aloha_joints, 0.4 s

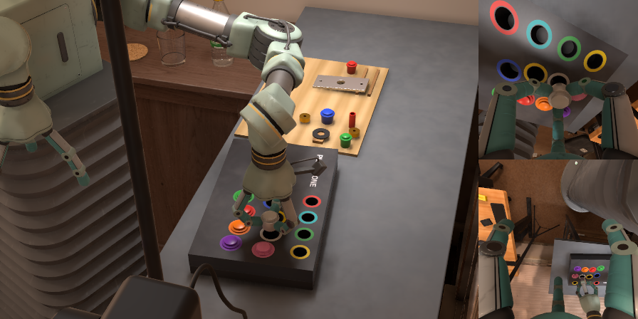R joints 103 42 -71 138 -107 125 146, 306 -171 274, 0 0 -100, 0 100 0, 142, tips 0 -82 147, 71 41 147, -71 41 147. L joints 75 27 -76 88 -144 119 11, 541 136 81, -1 0 -100, 99 -13 -1, 24, tips 0 21 132, 16 -9 131, -18 -11 131. Torso joints 410. Base. Camera 1208 -625 1022, -55 57 -61, 74 67 -5
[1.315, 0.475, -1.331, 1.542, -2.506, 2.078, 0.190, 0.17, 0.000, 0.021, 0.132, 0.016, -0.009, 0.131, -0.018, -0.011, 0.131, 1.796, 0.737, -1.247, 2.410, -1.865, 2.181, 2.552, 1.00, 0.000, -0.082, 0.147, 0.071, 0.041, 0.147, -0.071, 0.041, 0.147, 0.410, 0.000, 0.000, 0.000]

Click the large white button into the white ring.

[1.292, 0.473, -1.331, 1.536, -2.515, 2.053, 0.198, 0.07, 0.000, 0.016, 0.129, 0.008, -0.005, 0.127, -0.010, -0.007, 0.127, 1.795, 0.738, -1.247, 2.409, -1.865, 2.180, 2.550, 1.00, 0.000, -0.082, 0.147, 0.071, 0.041, 0.147, -0.071, 0.041, 0.147, 0.411, 0.000, 0.000, 0.000]
